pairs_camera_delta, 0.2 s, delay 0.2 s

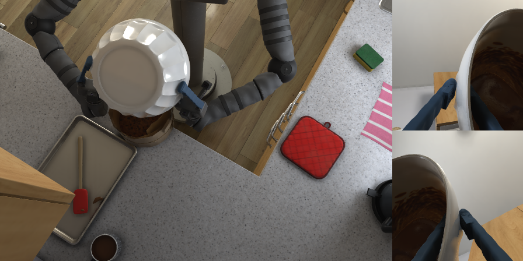R -295 -195 978, 25 -43 -87, -97 -16 -20, 5. L -49 -125 961, -23 -32 -92, -89 -32 33, 6. Camera 2120, 0 -26 -97

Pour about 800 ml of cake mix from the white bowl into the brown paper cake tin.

R: position x=+1 y=+0 z=-7 rotation rx=-0.5 ry=-1.1 rz=-0.2 grip=-5 | L: position x=-3 y=-3 z=-8 rotation rx=+0.6 ry=+1.0 rz=+1.7 grip=-6
